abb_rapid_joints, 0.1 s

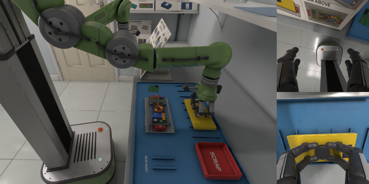R joints 10 34 21 37 143 112 56, 632 -296 23, 0 0 -100, 22 98 0, 16, tips 18 -17 130, 18 14 130, -18 15 131, -18 -17 131. L joints -15 -45 81 80 111 158 -144, 372 122 125, 0 0 -100, 0 -100 0, 126, tips 18 74 147, 18 -74 147, -18 -74 147, -18 74 147. Torso joints 662. Base. Camera 288 -692 465, 16 79 -59, 98 -20 0
T_ROB_R: MoveAbsJ [10.1,33.5,21.4,37.4,143.3,112.2,55.9], vmax, fine, tool0;
T_ROB_R: g_MoveTo 15.6;
T_ROB_R: Set_thumb [18.5,-17.2,129.7];
T_ROB_R: Set_index [18.4,14.4,130.1];
T_ROB_R: Set_middle [-18.4,15.0,130.7];
T_ROB_R: Set_ring [-18.4,-17.3,130.9];
T_ROB_L: MoveAbsJ [-14.6,-44.6,81.0,80.0,111.4,157.8,-143.9], vmax, fine, tool0;
T_ROB_L: g_MoveTo 126.1;
T_ROB_L: Set_thumb [18.4,74.0,146.6];
T_ROB_L: Set_index [18.4,-74.1,146.5];
T_ROB_L: Set_middle [-18.4,-74.1,146.5];
T_ROB_L: Set_ring [-18.4,74.1,146.5];
Set_torso [661.7];
Set_base [0.0,0.0,0.0];

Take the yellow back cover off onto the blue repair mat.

T_ROB_R: g_MoveTo 17.1;
T_ROB_R: Set_thumb [18.5,-18.7,128.7];
T_ROB_R: Set_index [18.4,15.8,129.0];
T_ROB_R: Set_middle [-18.4,16.5,129.6];
T_ROB_R: Set_ring [-18.4,-17.7,130.1];
Set_base [0.1,0.0,0.0];
